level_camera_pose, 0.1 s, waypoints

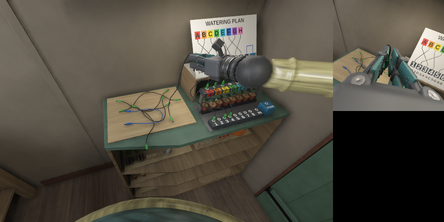R 112 265 550, -52 26 81, 84 1 54, 10. Base. Camera 1519, 0 70 72, 100 0 0
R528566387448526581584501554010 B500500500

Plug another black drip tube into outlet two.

R546584385448527581584500554000
